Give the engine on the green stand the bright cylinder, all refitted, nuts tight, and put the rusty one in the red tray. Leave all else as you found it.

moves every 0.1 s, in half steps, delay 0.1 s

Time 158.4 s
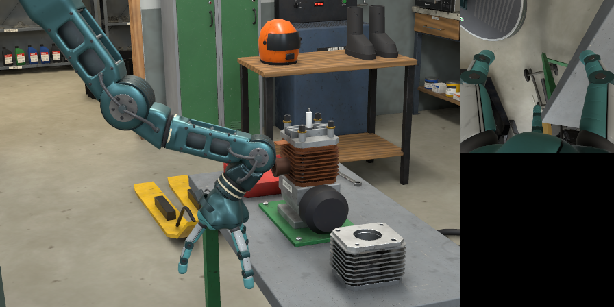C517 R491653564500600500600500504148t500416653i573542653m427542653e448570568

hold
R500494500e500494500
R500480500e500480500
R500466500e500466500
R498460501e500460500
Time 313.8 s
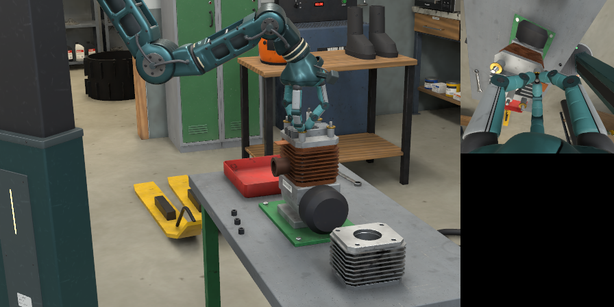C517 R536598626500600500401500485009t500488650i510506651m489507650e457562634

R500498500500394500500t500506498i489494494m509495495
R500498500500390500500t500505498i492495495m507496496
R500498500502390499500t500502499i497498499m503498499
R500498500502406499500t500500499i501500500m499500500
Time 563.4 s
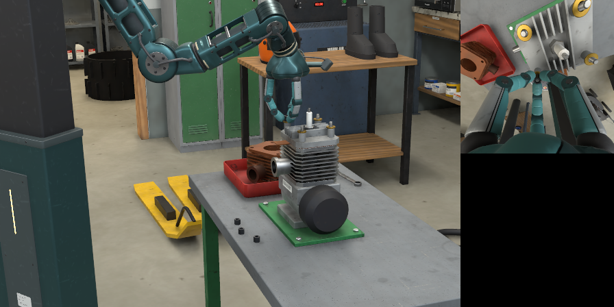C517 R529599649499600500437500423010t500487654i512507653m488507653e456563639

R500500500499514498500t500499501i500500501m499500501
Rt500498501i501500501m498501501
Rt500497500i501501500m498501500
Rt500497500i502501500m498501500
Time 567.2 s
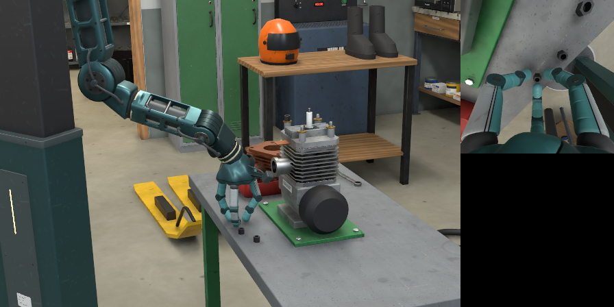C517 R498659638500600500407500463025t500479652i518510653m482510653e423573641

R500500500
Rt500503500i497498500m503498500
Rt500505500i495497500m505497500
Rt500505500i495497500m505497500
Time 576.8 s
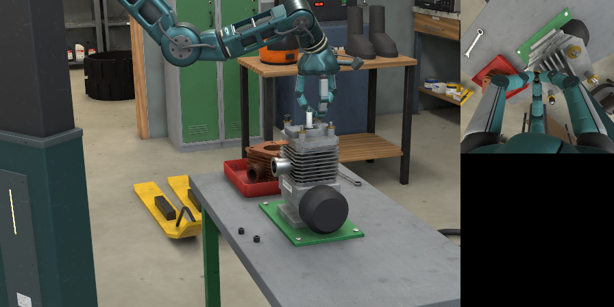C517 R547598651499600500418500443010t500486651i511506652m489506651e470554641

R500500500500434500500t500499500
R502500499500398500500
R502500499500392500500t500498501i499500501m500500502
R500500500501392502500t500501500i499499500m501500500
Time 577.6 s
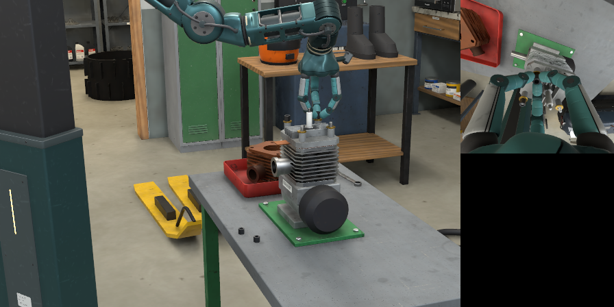C517 R548598651500600500508500400009t500486651i510506651m490506650e483541638

R500498500500588500500t500504498i492496496m507496496
R498498501499606498500t500505498
R498498501499610498500t500505498i493496497m506496497
R500498500500610500500t500502499i497499499m502499499
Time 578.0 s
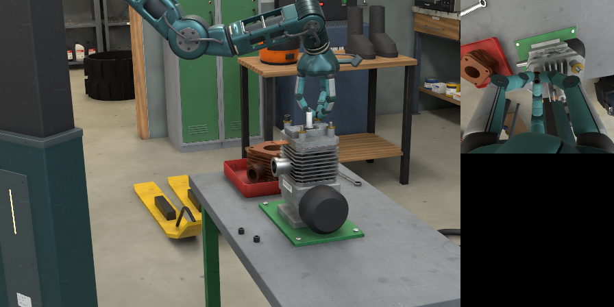C517 R547598651500600500447500415009t500486651i511506651m490506651e475550639

R500498500500594500500t500499500i500500499m499500500
R500498500500516500500i501501500
R500500500500434500500t500499499i501501499m500500499
R500500500500398500500
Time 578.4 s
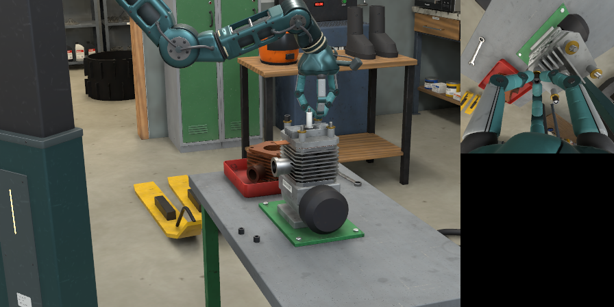C517 R547598651499600500421499439012t500484651i512507652m488507651e469555642

R500500500500392500500t500501501i499500501m498501501
R500500500501392502500t500497502m497502502
R500500500503398501500t500499500i499499499m501499500
R500498500503438501500t500505497i493496495m508496496
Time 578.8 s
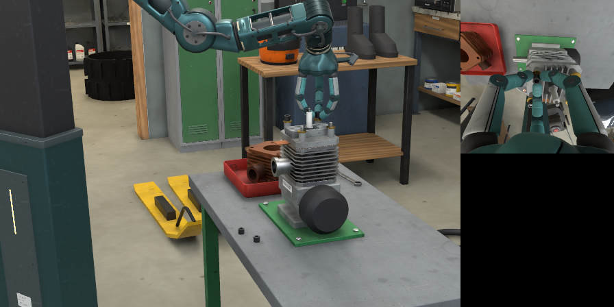C517 R547598651500600499490499401015t500483652i512507652m486508652e478546638

R501498502500478500500t500510495i488493492m513492492
R498500501
Rt500503499i494496497m506497497
hold
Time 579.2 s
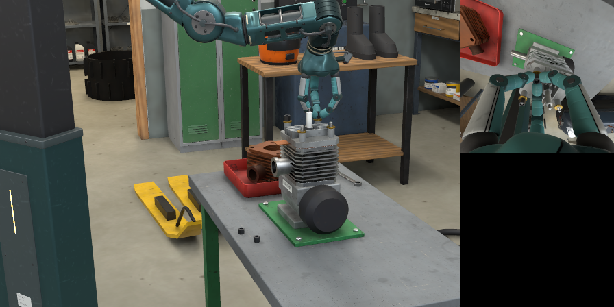C517 R548598651500600500509500400009t500486650i510506650m490506650e483541638

Rt500504498i492496495m507496496
R498500501500508500500t500505497i491495494m508495495
R500500500500546500500
R500500500500586500500i491495495m509495495
R498498501499604498500t500506498i490495495m510495495
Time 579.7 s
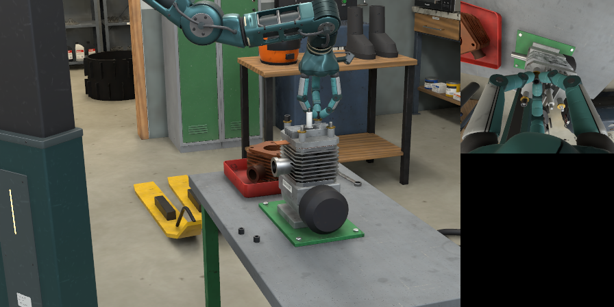C517 R548598651499600500494500400009t500486650i510506650m490506650e481544638

R498498501499608498500t500505498i493496496m508496496
R500500500500610500500t500502499i497498498m503499498
R501500502502594499500t500500499i500500499m500500499
R500498500502516499500m500500499
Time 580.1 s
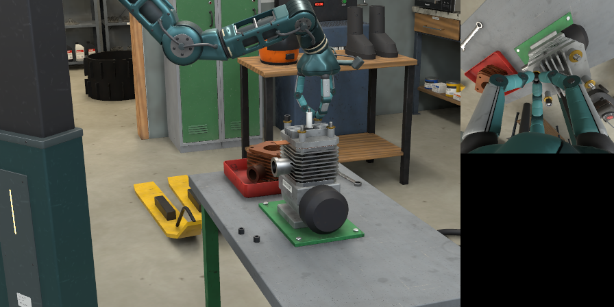C517 R547598651499600500423499436009t500486650i510506650m489506650e470554641

R500500500500436500500m501499500
R502500499498398501500t500501500i498499500
R500500500500390500500t500497502i502501502m498501501
R500500500503390501500t500501500i497498499m504497498
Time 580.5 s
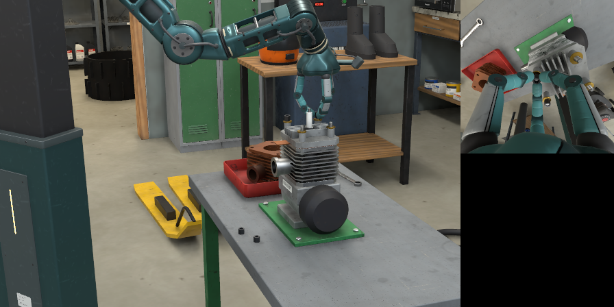C517 R547598651500600499442499418012t500485650i511506650m488507651e473552640

R500500500503398501500t500506497i491495495m510494494
R499498503502438499500t500509496i489493493m511493493
R499498503500486500500t500509496i489493493
R499498503498542501500m509495496
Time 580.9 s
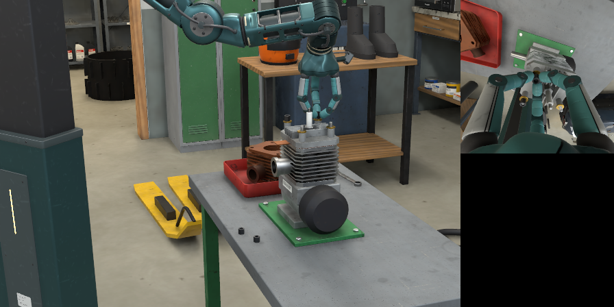C517 R547598651500600500507500400010t500485650i511506650m490506650e482541638

R499498503498586501500
R499498503499606498500t500506498i492495496m507496497
R501500502501610497500t500505498i493496496m506497497
R501500502501608497500t500502499i497498499m502499499
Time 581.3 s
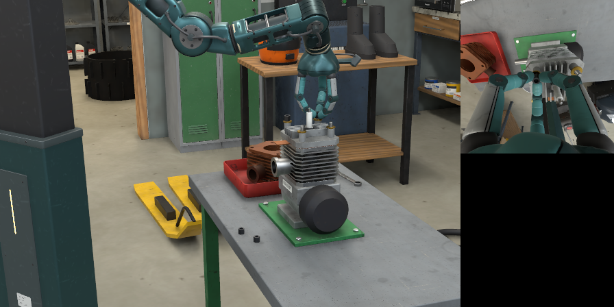C517 R547598651499600499456499410010t500485651i511506650m490506650e475550639

R501500502499594498500t500500499i500500499m500500499
R503500501500518500500
R503500501500436500500i499500499m501500499
R502500499500398500500t500501500
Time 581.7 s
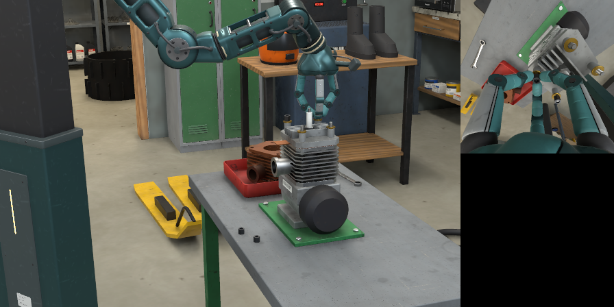C517 R547598651500600500416500445012t500484650i512507651m489506650e468555642

R502500499500392500500t500498502i504502502m496502502
R502500499501390502500t500500502
R500498500501398502500t500502502
R498498501503438501500t500504501
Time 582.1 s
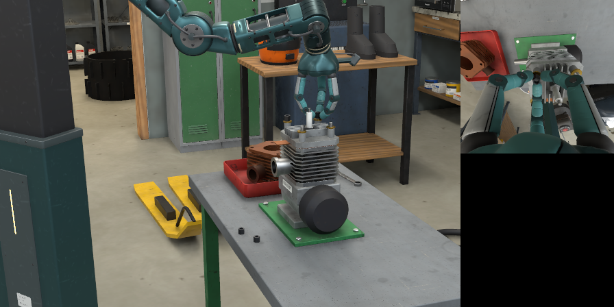C517 R548598651500600499480499402017t500483652i514508652m486508652e479546638

R498500501502486499500t500501499i498499499m502499499
R499500498500542500500t500506496i491495496m509495496
R499500498498586501500t500510495i486492493m514492493
R499500498500606500500t500511495i487492493m513492493
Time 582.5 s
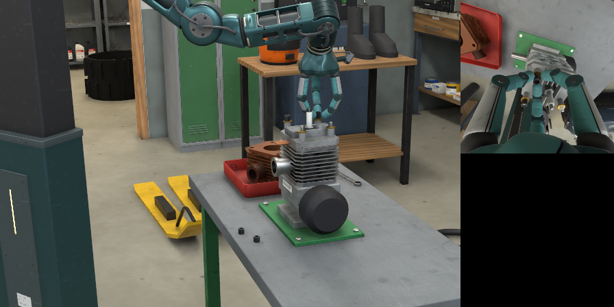C517 R548598651500600500494500400013t500486652i513507651m487507651e481544638

R498500501500610500500t500508496i492495496m509495495
R498500501500608500500t500502499i498499499m502499499
R500498500499592498500t500499500i501501500m499501500
R500498500499518498500t500498500i502501500m498501500
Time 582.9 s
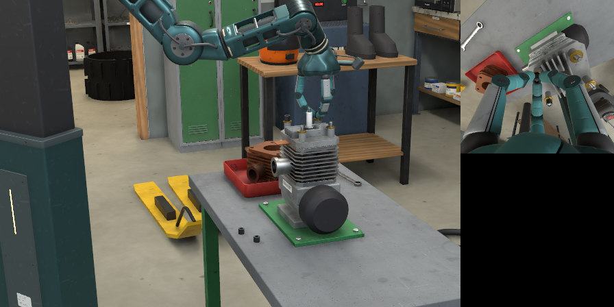C517 R547598651499600500423499436010t500486652i511506651m489506651e470554641

R498500501500436500500
R499500498501398502500
R502500499501390502500t500502501i501500502m500500502
R502500499500392500500t500499501i499499502m501499502
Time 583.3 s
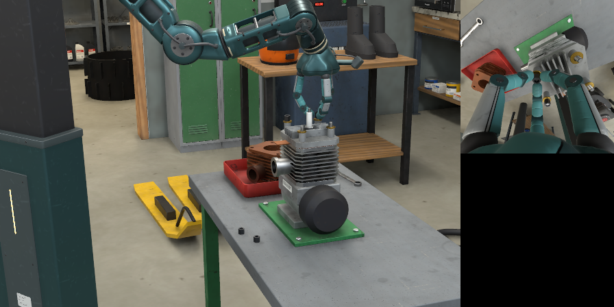C517 R547598651500600499443499418014t500484652i513507651m487507651e472552640

R500500500502400499500t500499500m502499501
R498500501503438501500i496498500m505497500
R499498503501484502500i495497500m505497500
R500498500500542500500t500502499i497498498m503498498
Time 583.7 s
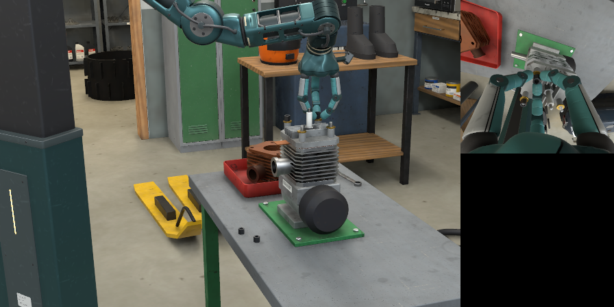C517 R547598651500600500507500400013t500483652i512507653m488507653e483541638

R500500500499588498500t500507498i492495495m508496495
R498500501499606498500t500511495i487492491m513492491
R499500503500608500500t500509496i489494494m511494493
R499500503500608500500t500502499i497498499m503498499
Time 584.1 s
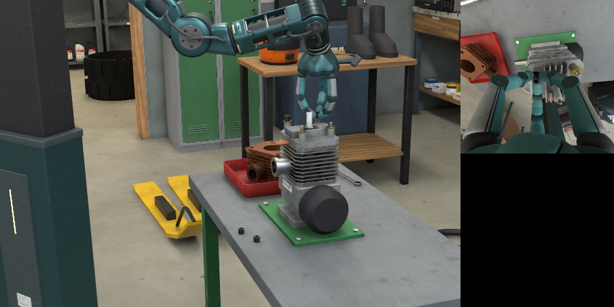C517 R547598651500600500456499410010t500484652i510506652m490506652e474550639

R501498502499594498500t500498500i501501501m499501501
R501498502499518498500t500497500i502501500m498501500
R501500502500436500500t500497500i502501500m498501500
R502502499501398502500t500497500i502501500m498501500
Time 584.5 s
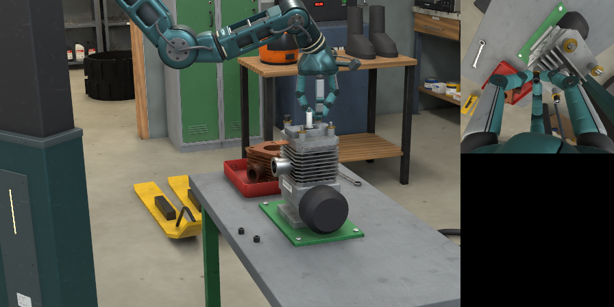C517 R547598651500600500416500445014t500482652i512507653m488507653e468555642

R502502499501392502500t500502501i497498500m503498500
R502500499502392499500t500504500i495497499m505497499
R500498500502400499500t500505500i495497499m506497499
R499496503502438499500t500506500i499499499m501499499
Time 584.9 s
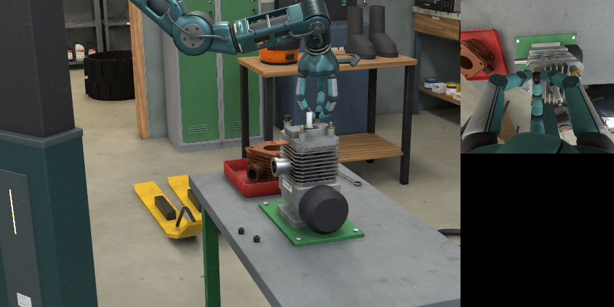C517 R547598651500600500480500402013t500483653i511507653m488507653e478546638

R499498503500484500500t500503498i494497497m505497497
R501500502498542501500t500507496i488493493m512493493
R500500500498588501500t500511494i482490489m518490489
R498498501500606500500i484491490
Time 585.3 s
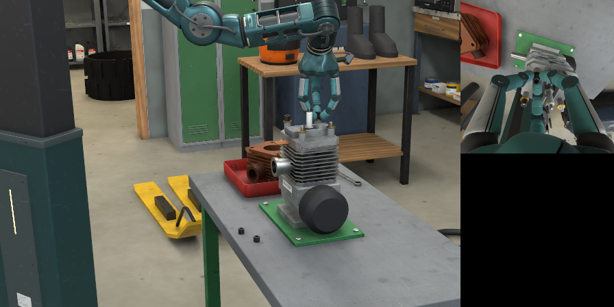C517 R548598651500600499494499400010t500485652i510506653m489506653e481544638

R498498501501608497500t500508496i489494493m513493492
R499498503499608498500t500502499i496498498m504498498
R501498502499594498500t500499500i501500500m499501500
R501498502502518499500t500498500i501501500m498501500
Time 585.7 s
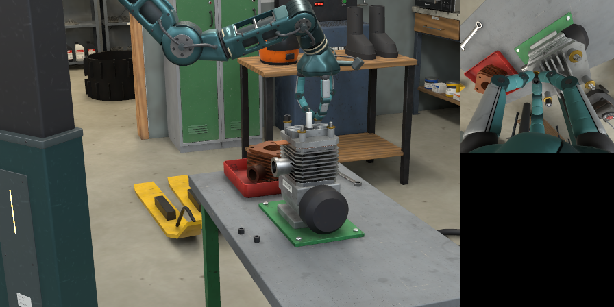C517 R547598651499600500423499436009t500485652i510506652m489506653e470554641

R500500500500436500500t500497500i502501500m498501500
R502500499500398500500t500497500i501501499m498501500
R502500499500390500500t500502500i499500499m504498499
R500500500500392500500t500504500i499500500m506497499
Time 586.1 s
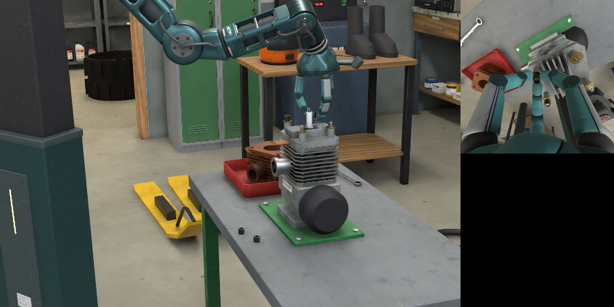C517 R547598651500600500442499418015t500482652i512507653m487508653e472552640

R500500500503400501500t500504500i500500501
R501498502503436501500t500505500m500500499
Rt500502499i495497497m505497497
Rt500506497i489494494m512493493
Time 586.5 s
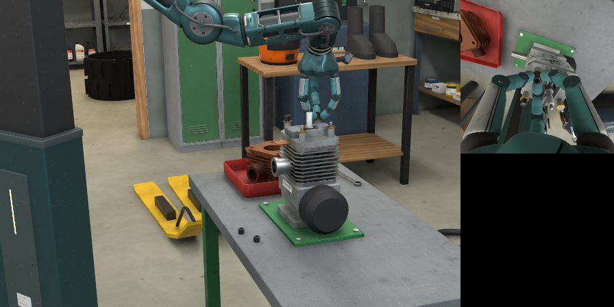C517 R547598651500600500507500400011t500486653i513507653m489506653e483541638

Rt500508495i486492492m516491491
Rt500506497i490495495m513493493
hold
hold
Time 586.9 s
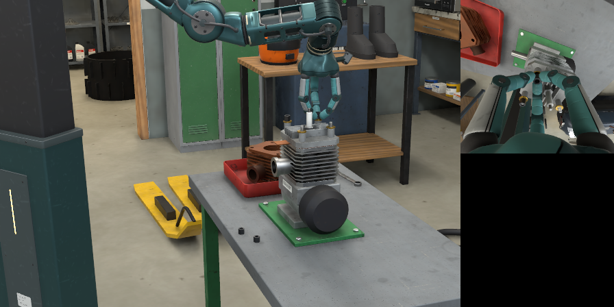C517 R547598651499600500508500400009t500487652i511507652m490506653e483541638

hold
Ri490495495
R502496499
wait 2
R502498499499544498500t500508496i488494493m515492491
R502498499497590499500t500509495i487494492m516491490
R500496500500608500500t500510495i487494492m517490489
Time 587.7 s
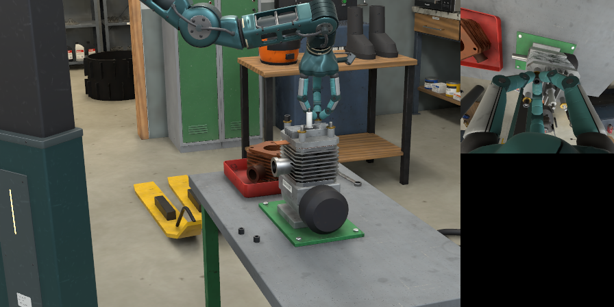C517 R547598651500600500486500401008t500487652i510506652m490506653e481543638

R500498500500612500500t500507496i490495494m513493492
R502498499499610498500t500502499i496498498m504497498
R502496499499594498500t500499500i501500500m499500500
R500498500501516497500t500498500m499500500
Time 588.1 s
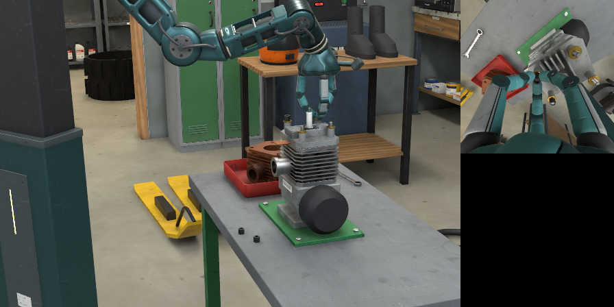C517 R548598651499600500418499443010t500486652i511506652m489506653e470554641

R500500500500434500500t500498500i502501500m500500499
R499502498500398500500t500497500i502501500m499501499
R500502500500392500500t500502501i498499500m502499499
R500500500501390502500i496498500m502499499
